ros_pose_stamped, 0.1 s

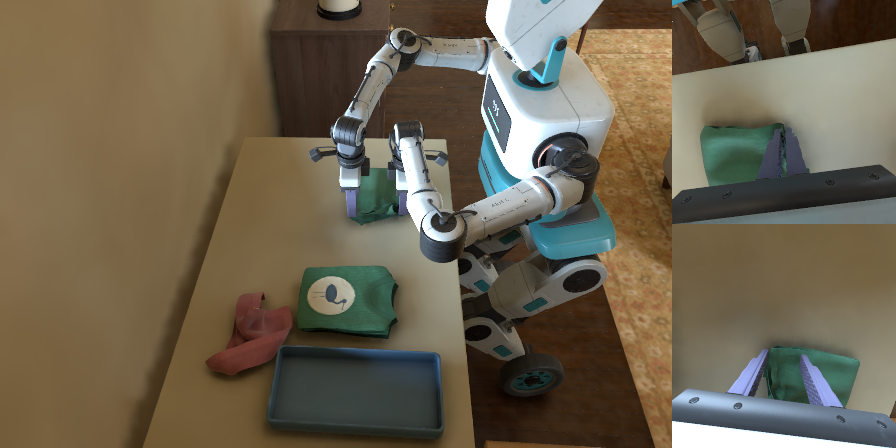R 493 25 796, -2 -14 -99, -13 -98 14, 58. L 359 35 772, -1 -8 -100, 12 99 -8, 7. Base. Camera 547 1065 1790, 0 -70 -72, -100 5 -5
right_pose: {position: {x: 0.4925, y: 0.0246, z: 0.7962}, orientation: {x: 0.996, y: -0.064, z: -0.005, w: 0.068}}
right_gripper: {position: 0.0581}
left_pose: {position: {x: 0.3593, y: 0.0354, z: 0.7720}, orientation: {x: -0.060, y: -0.997, z: 0.041, w: 0.003}}
left_gripper: {position: 0.0070}
base: {forward: 0.0000, left: 0.0000, turn_left: 0.000}

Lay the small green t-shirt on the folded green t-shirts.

right_pose: {position: {x: 0.4921, y: 0.0319, z: 0.7931}, orientation: {x: 0.993, y: -0.063, z: -0.006, w: 0.101}}
right_gripper: {position: 0.0607}
left_pose: {position: {x: 0.3592, y: 0.0350, z: 0.7707}, orientation: {x: -0.060, y: -0.997, z: 0.041, w: 0.004}}
left_gripper: {position: 0.0044}
base: {forward: 0.0000, left: 0.0001, turn_left: 0.001}
